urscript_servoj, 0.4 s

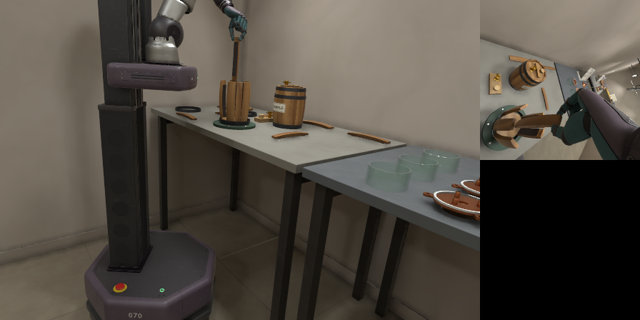R joints -39 27 48 87 126 -101 -82, 294 358 1189, -6 -32 -95, 97 -26 2, 8, tips 15 31 124, 15 63 125, 6 45 63, -10 43 56, -22 42 51. Torso joints 747. Base. Camera 331 -1135 1073, 1 96 -29, 100 1 6
servoj([-0.6738, 0.4666, 0.8340, 1.5124, 2.2045, -1.7708, -1.4274])
rq_move(234)
set_thumb([0.015, 0.031, 0.124])
set_index([0.015, 0.063, 0.125])
set_middle([0.006, 0.045, 0.063])
set_ring([-0.010, 0.043, 0.056])
set_little([-0.022, 0.042, 0.051])
set_torso([0.747])
set_base([0.000, 0.000, 0.0000])

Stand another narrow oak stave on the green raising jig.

servoj([-0.6819, 0.4653, 0.8353, 1.4208, 2.1915, -1.8299, -1.4958])
rq_move(255)
set_thumb([0.017, 0.052, 0.117])
set_index([0.019, 0.040, 0.116])
set_little([-0.021, 0.041, 0.051])
set_base([0.000, 0.000, 0.0001])
